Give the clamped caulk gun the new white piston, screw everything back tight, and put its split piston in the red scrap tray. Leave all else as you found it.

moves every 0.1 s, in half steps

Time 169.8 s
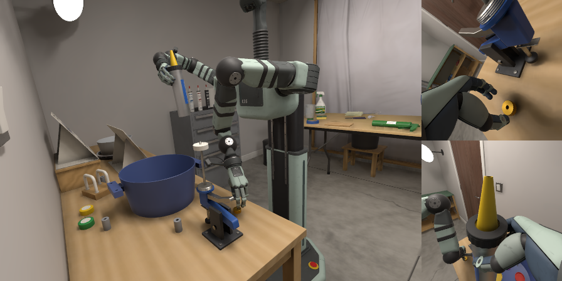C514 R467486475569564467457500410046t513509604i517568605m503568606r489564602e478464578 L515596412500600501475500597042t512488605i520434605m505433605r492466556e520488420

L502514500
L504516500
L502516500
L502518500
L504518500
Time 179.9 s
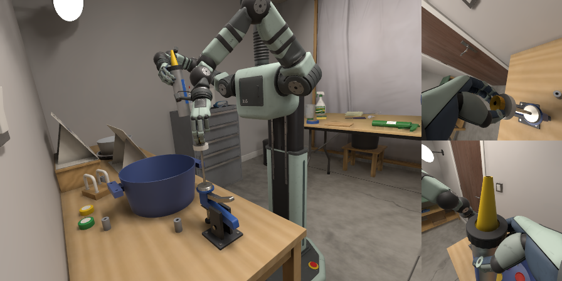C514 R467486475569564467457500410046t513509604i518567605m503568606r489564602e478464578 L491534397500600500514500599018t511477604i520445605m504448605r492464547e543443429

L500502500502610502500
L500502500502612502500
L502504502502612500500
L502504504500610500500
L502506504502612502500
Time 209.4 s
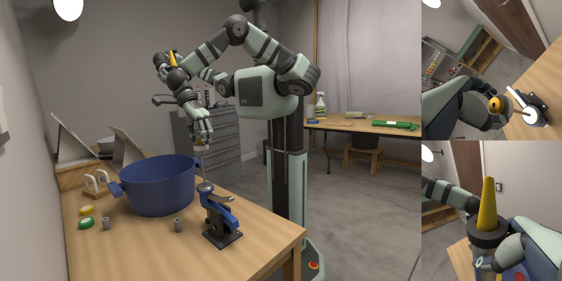C514 R467486475569564467457500410046t513509604i517567606m503568605r490564602e478464578 L490535397500600500435500576039t512486604i520435605m505435605r492466556e529456434

hold
L504498500
hold
Lt500497500i500503500m500503500
Lt500496500i500505500m500504500
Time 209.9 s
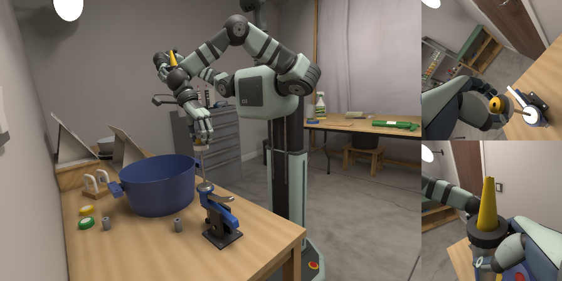C514 R467486475569564467457500410046t513509604i517567606m503568605r490564602e478464578 L490535397500600500436500577036t512485604i520436605m505436605r492466556e529456435

Lt500496500
Lt500496500i500504500m500504500
Rt500523496i500489498m502492498r500496499 Lt500496500i500504500m500504500
Lt500496500i500504500m500504500
Lt500496500i500504500m500504500
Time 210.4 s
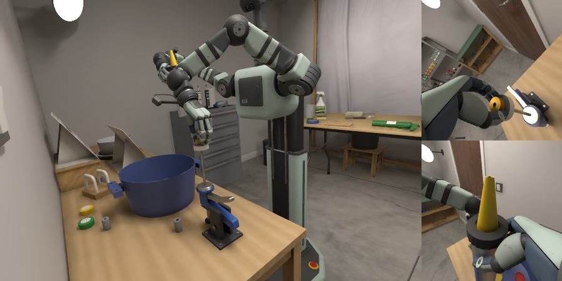C514 R467486475569564467457500410046t512509604i518567605m504568605r489564602e478464578 L490535397500600500436500577025t513480604i520443605m505442605r492466556e529456435

Lt500499500i500504500m500504500
Lt500501500i500504500m500502500
Lt500496499i499501500m500501500
Lt501487497i499503499m500504499r500500498
Lt502480494i499507498m500507497
L506500500500524500500t502482495r500500497
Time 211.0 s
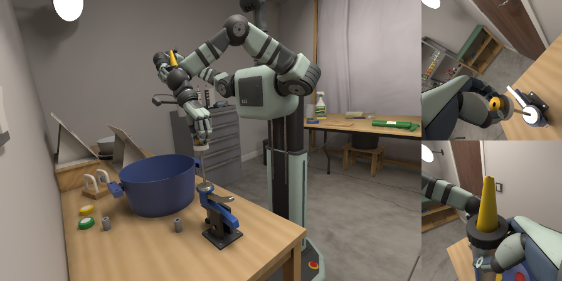C514 R467486475569564467457500410046t512509604i518567605m504568605r489564602e478464578 L490535397500600500437500578020t513477604i520445605m506444605r492466554e529456435

L506500498500568500500t502482495i499509498m499509497
L506500498502600502500r500500498
L506500498502610502500t501480493i498508497m500509497r500500498
Rt502523496m500492498r500497499 L506500500502610502500t500479493i498508497r500500498
L504502500502610500500m500508497r500500498
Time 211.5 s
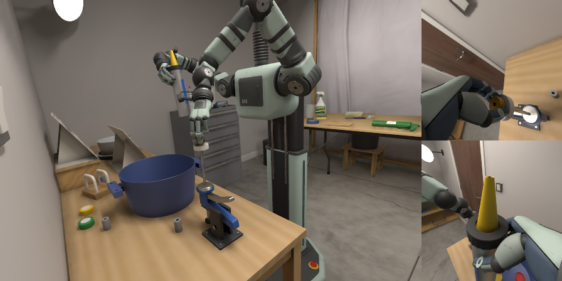C514 R467486475569564467457500410046t513509604i518567605m504568605r489564602e478464578 L490535397500600500523500597019t515477604i520446605m505445605r492466551e545442427

L504502500502612500500t498480493i499509497r500500498
L506502500500612500500
L506502500500612502500r500499498
L506504500502610500500
L506504500502612500500
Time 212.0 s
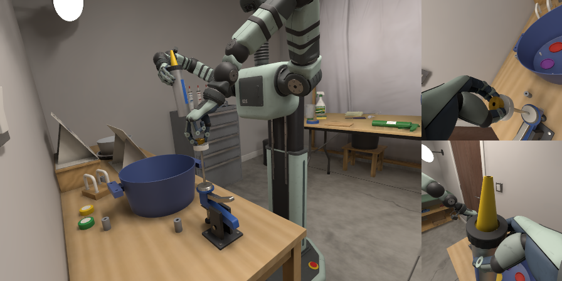C514 R467486475569564467457500410046t513509604i518567605m504568605r489564602e478464578 L491534397501600500595499530019t514476604i520446605m505444605r492465548e568441406

L504504500502610500500
L504504498502610500500t498481494m500510496r500499499
L504504498502612502500
L502504498502612502500
L502504498500610500500
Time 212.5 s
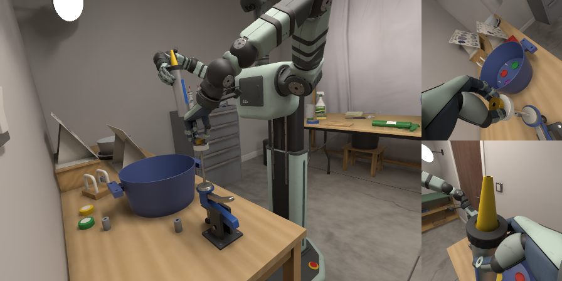C514 R467486475569564467457500410046t513509604i518567605m504568605r489564602e478464578 L491534397500600500576500435019t513477604i520446605m505445604r492464547e571451394

L502504498500612500500
L502504498500612500500
L502504498500612500500
L502502498500612500500
L502502498502612500500
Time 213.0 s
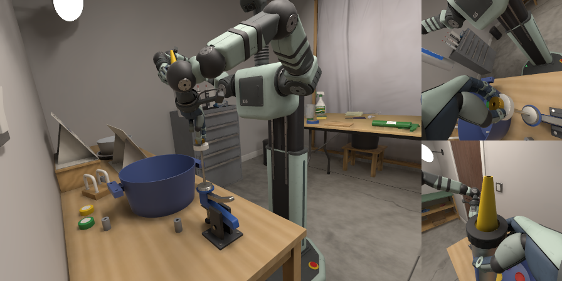C514 R467486475569564467457500410046t513509604i518567605m504568605r489564602e478464578 L491535397500600500484500401019t513477604i520446605m505444605r492464547e550461396

L502504498500612500500
L502502500500612500500
L502502500500610500500e435528552
L504502500500610500500
L504502502500612500500
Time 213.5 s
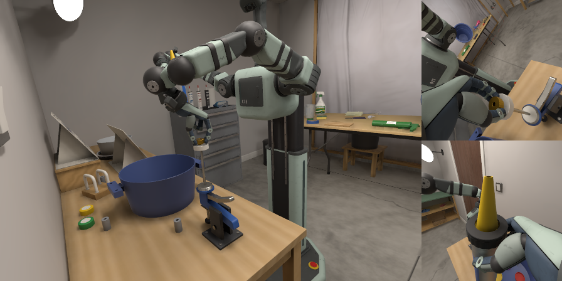C514 R467486475569564467457500410046t513509604i518567605m504568605r489564602e478464578 L491535397499600500407499462019t514477604i520446605m505445604r492464547e533468408

L504502500500588498500
L506502500500544498500t496481493m500509497
L506502500
L506502500500504500500t493481493m500508497
hold
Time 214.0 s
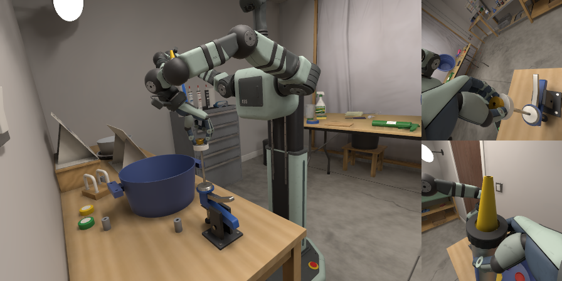C514 R467486475569564467457500410046t513509604i518567605m504568605r489564602e478464578 L491535397499600500400500491018t516476604i520446605m505446604r492464547e529469414

hold
L506500500t496490498i499505499m500504499
Lt501500500i500500501m500501500
L506498500t500501500i500499500m500499500
L504498500
L504498500t499500500i500499500m500499500
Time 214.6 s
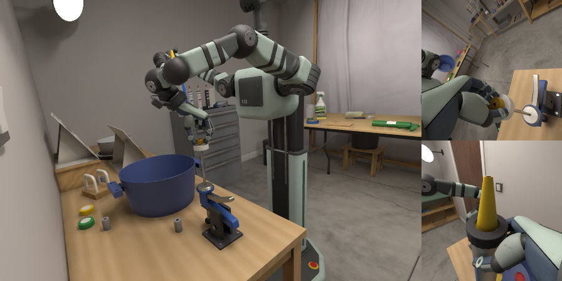C514 R467486475569564467457500410046t513509604i518567605m504568605r489564602e478464579 L491535397500600500400500492022t517479604i520444605m504444605r492464547e529469414

L504490500t499500500i500498500m500499500
L506458500t499504500i500495500m500495500
L510428495t497509499i500491500m500491500r500501504
L525422483t497511499i500490500m501489500e528460494
L540430468t497508500i500492500r500500505e532456494
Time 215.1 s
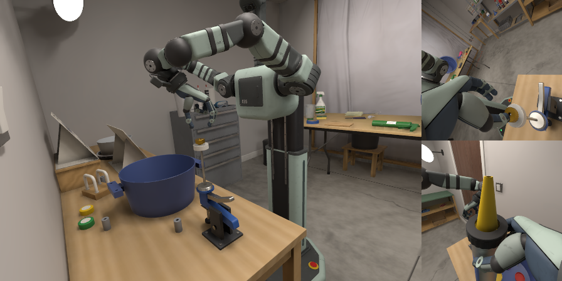C514 R467486475569564467457500410046t513509604i518567605m504568605r489564602e478464579 L494520394500600500400500492041t514488604i520434605m505434605r492465550e534462414

L551442455r500501505e535462488
L555456451
L538476468t499500500r500501503
L515490489
hold
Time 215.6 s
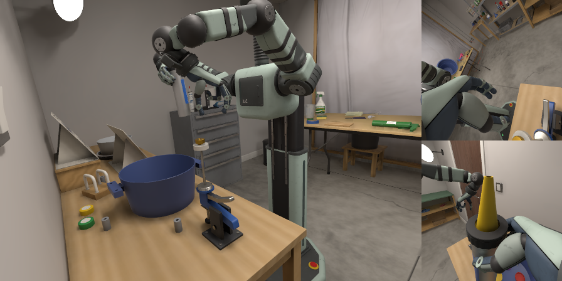C514 R467486475569564467457500410046t513509604i518567605m504568605r489564602e478464579 L502513386500600500400500492046t513490604i520431605m505432605r492466555e541454411

hold
hold
hold
hold
L506500500
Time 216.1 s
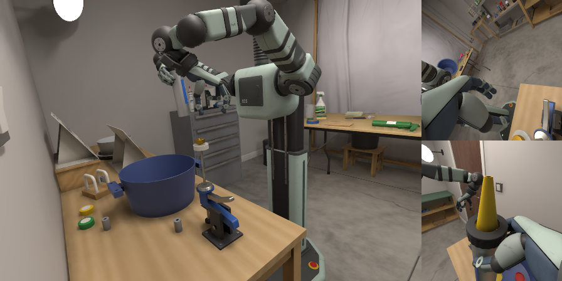C514 R467486475569564467457500410046t513509604i518567605m504568605r489564602e478464579 L502513386500600500400500492046t513490604i520431605m505432605r492466556e541454411

hold
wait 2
B500500503
B500500511
B500500524
B500500537
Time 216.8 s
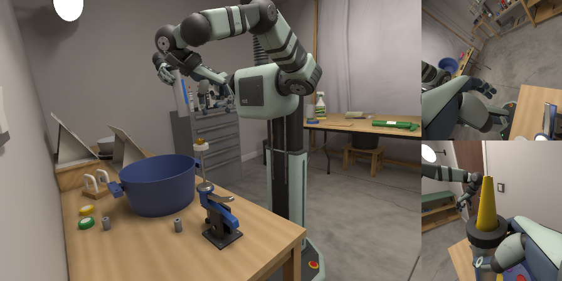C514 R468486472570564469460500408046t513509604i518567605m504568605r489564602e475464575 L506512384500600500401500488046t513490604i520431605m505432605r492466556e544454410

B500499549
B500499557
B501499565
B501500572
B500500576
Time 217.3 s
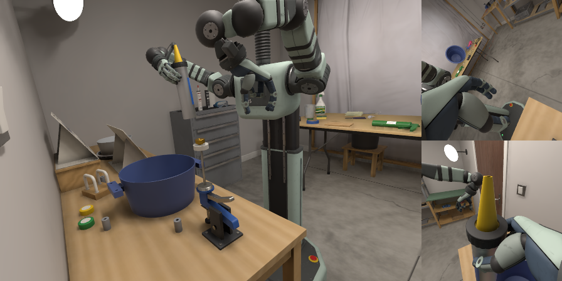C514 R477486450576564486482500402046t513509604i518567605m504568605r489564602e461464552 L533513373500600500406500467046t513490604i520431605m505432605r492466556e564454407

Rt502523496m499492498r501497500 B500499577
B501499577
B501499573
B500500569
B500500562
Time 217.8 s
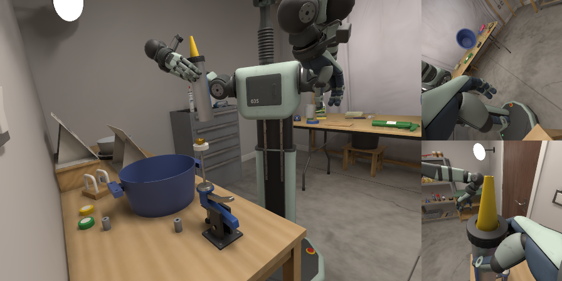C514 R494486426576564507509500400046t514509604i518567605m502568605r490564602e451464520 L570513367500600500419500442046t513490604i520431605m505432605r492466556e590454409

B500500553
B500499542
B500499530
B501500518
hold
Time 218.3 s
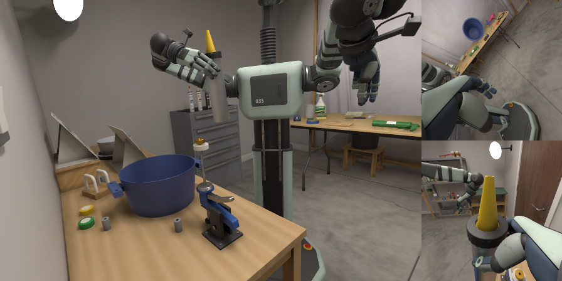C514 R506486416575564518524500403046t514509604i518567605m502568605r490564602e449464503 L589513369500600500428500431046t513490604i520431605m505432605r492466556e603454412

hold
hold
hold
hold
Rt500523496m501492499
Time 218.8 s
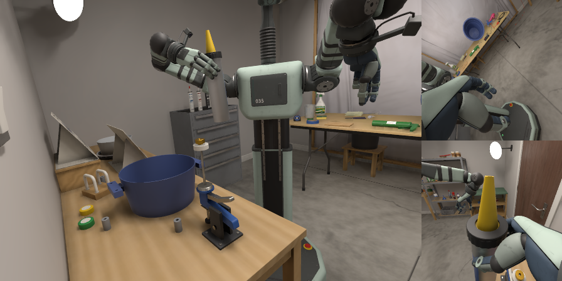C514 R506486415575564518523500403046t514509604i518567605m502568605r490564602e449464502 L589513368500600500428500431046t513490604i520431605m505432605r492466556e603454412

hold
hold
R487500479498498502500e501498476
R472504458498498506500e505490456
R463506446498498506500
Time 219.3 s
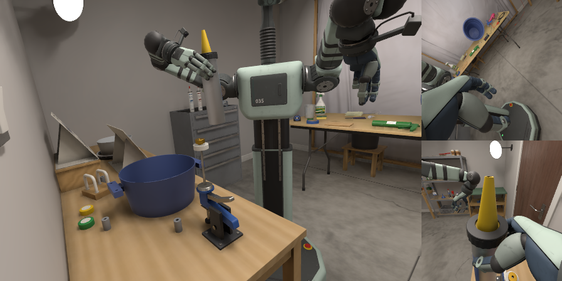C514 R501487409573566518524500403046t513509604i518567605m503568605r490564602e450463498 L589512368500600500428500431046t513490604i520431605m505432605r492466556e603454412

R465506444496496506500
R465506446496496506500
R467506452496498506500
R472518460496496504500
R480532471498494504500
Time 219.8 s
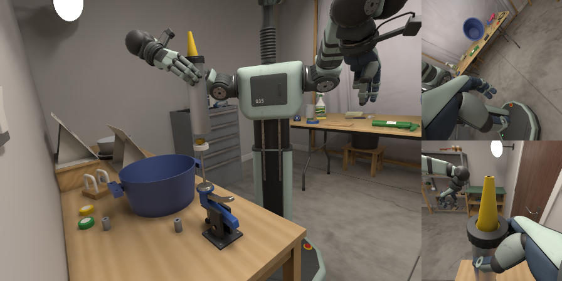C514 R492491396569570519528499404046t513509604i518567605m503568605r490564602e453460485 L589513368500600500428500431046t513490604i520431605m505432605r492466556e603454412

R491536484498492502500
R500534496498490500500
R504522502500480500500
R504512502500470500500
R506506498500464500500
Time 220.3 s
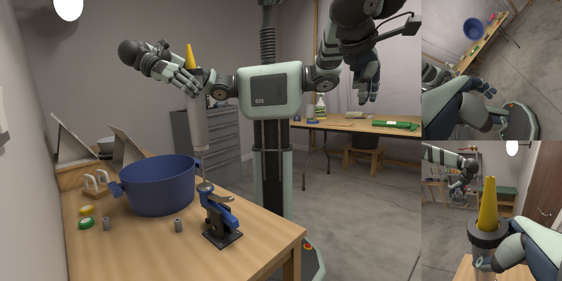C514 R491498394564570531546498411046t513509604i518567605m503568605r490564602e454463477 L589512368500600500428500431046t513490604i520431605m505432605r492466556e603454412

R506506498500464500500
R506508500500462500500
R506508502500464500500
R506510500500464500500
R504506500500466500500
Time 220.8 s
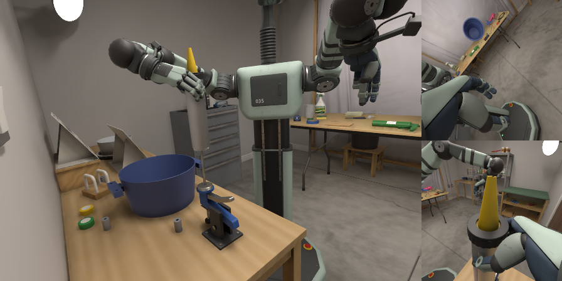C514 R491501394549570551573498432046t514509604i518567605m503568605r490564602e459467462 L589513368500600500428500431046t513490604i520431605m505432605r492466556e603454412

R504504502500478500500
Rt499523496
hold
hold
R502496504500500500500
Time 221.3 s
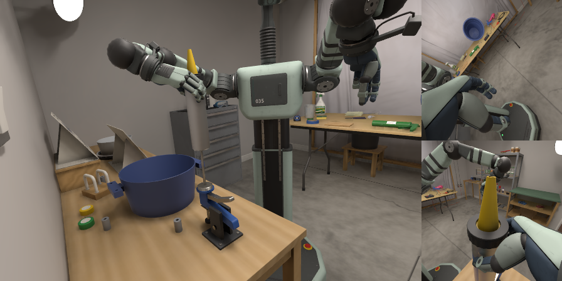C514 R491501394546570554577498437046t513509604i518567605m503568606r490564602e461469458 L589512368500600500428500431046t513490604i520431605m505432605r492466556e603454412

hold
R504498500
R504502502
R504530502500494500500
R504564502498486500500e504540470
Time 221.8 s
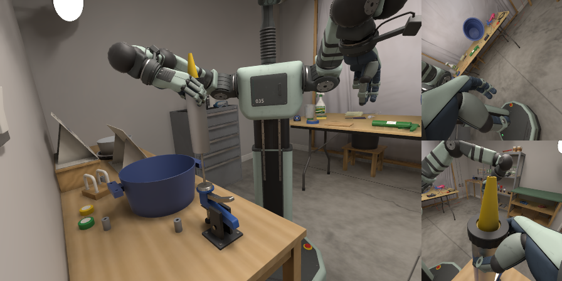C514 R492506394544570556579499439046t513509604i518567605m503568606r490564602e461470457 L589512369500600500428500431046t513490604i520431605m505432605r492466556e603454412

R504584502500482500500
R504584502500482500500
R504574502500484498500
R506562504498486498500
R504548504498490500500
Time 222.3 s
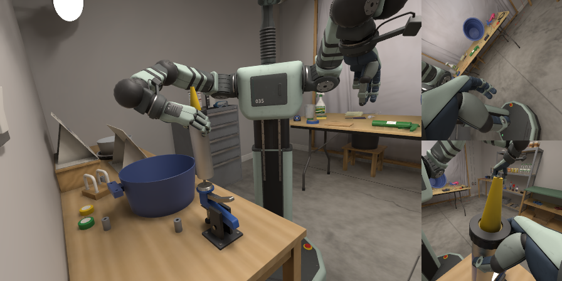C514 R491526394536570562588498452046t513509604i518567605m503568606r490563602e463481449 L589513368500600500428500431046t513490604i520431605m505432605r492466556e603454412

R504536504500494500500
R504524502500506500500
R502512502498518500500
R500506502498526500500
R500506504500528500500
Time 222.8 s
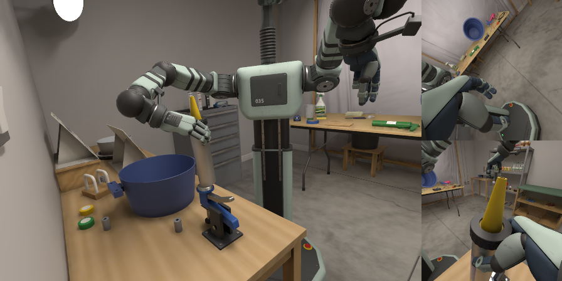C514 R491531394543570557581498442046t514509604i518567605m503567606r490563602e461482451 L589512369500600500428500431046t513490604i520431605m505432605r492466556e603454412

R502510504500530500500
R502512504500530500500
R502512504500520500500t497523496m501492498
hold
hold
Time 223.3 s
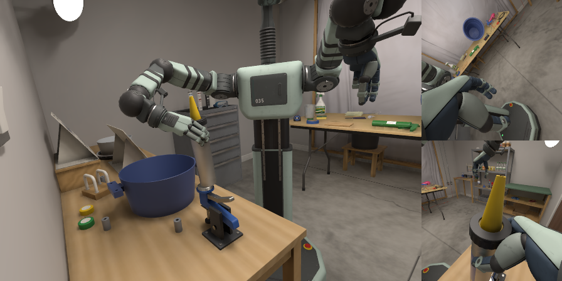C514 R491532394551571549571497429046t514508604i518566605m504567605r490562602e457479457 L589512369500600500428500431046t513490604i520431605m505432605r492466556e603454412

R504510502493516510500
R504510504485532517500e504438534
R502508506489538513500e500446538
R500510504496540506500
R500512504500540502500
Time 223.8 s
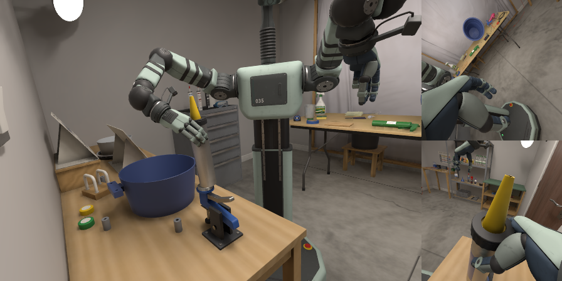C514 R491532394556578528549497413046t514507604i518566605m505566605r490562602e456468466 L589512369500600500428500431046t513490604i520431605m505432605r492466556e603454412

R500512504500538502500
R502512502502524502500
R502512500502510502500
hold
hold
R504512500500518508500
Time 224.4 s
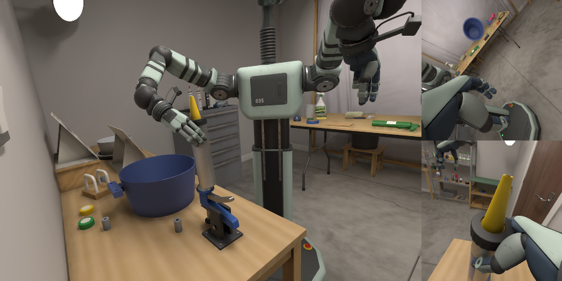C514 R491532395560578520537496407046t514507604i519566605m505566605r490562602e455465471 L589512369500600500428500431046t513490604i520431605m505432605r492466556e603455412

R504512500501534512500
R504512502503540510500t497525496i499492499m499494499
R502514502502540506500
R500506500500538504500
R500508500500536502500
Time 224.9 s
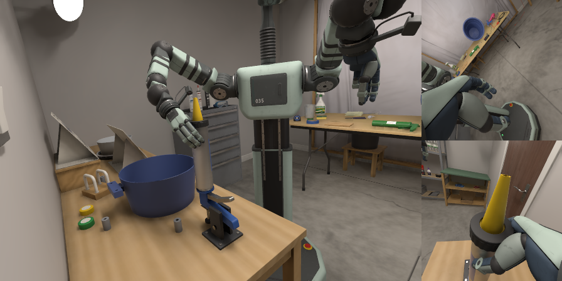C514 R491533395559581502505498400046t513507604i518565605m504566605r490562602e456459479 L589512369500600500428500431046t513490604i520431605m505432605r492466556e603455412

R500508498500524502500
hold
hold
R502506500502540502500
R502506502502576502500
